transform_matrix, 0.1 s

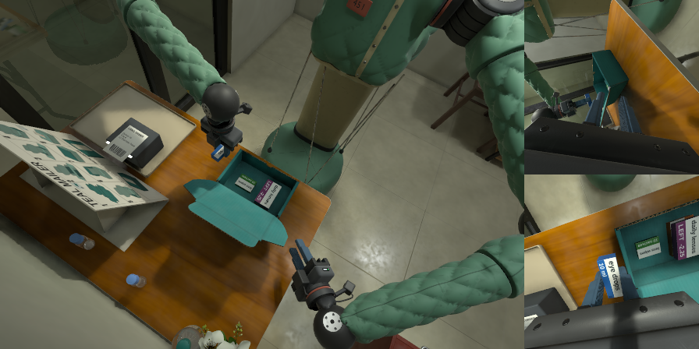R 618 -187 874, 0 0 -100, 8 100 0, 27. L 752 149 860, -63 -64 -43, 57 0 -82, 26. Base. Camera 966 66 1565, -44 -14 -89, -51 85 12
right matrix: -0.997 0.081 -0.003 0.618 0.081 0.997 -0.003 -0.187 0.003 -0.003 -1.000 0.874; gripper: 0.027
left matrix: -0.530 0.567 -0.630 0.752 0.765 -0.001 -0.644 0.149 -0.366 -0.824 -0.433 0.860; gripper: 0.026
base: 0.000 0.000 0.000

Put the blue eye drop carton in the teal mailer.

right matrix: -1.000 0.020 -0.002 0.623 0.020 1.000 0.006 -0.131 0.002 0.006 -1.000 0.874; gripper: 0.023
left matrix: -0.530 0.568 -0.630 0.752 0.765 0.000 -0.644 0.149 -0.366 -0.823 -0.434 0.860
